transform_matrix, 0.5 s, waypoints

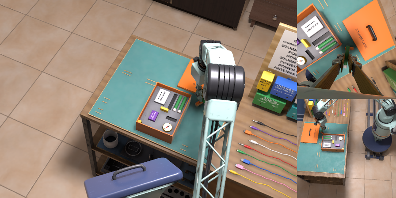R 811 49 927, -1 -5 -100, 59 -81 3, 14. Base. Camera -346 174 2612, 54 6 -84, 18 -98 4
matrix: 0.811 0.585 -0.013 0.811 0.584 -0.810 -0.052 0.049 -0.041 0.035 -0.999 0.927; gripper: 0.014
base: 0.000 0.000 0.000

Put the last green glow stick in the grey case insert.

matrix: 0.999 0.035 -0.028 0.796 0.033 -0.995 -0.093 0.137 -0.031 0.092 -0.995 0.947; gripper: 0.008
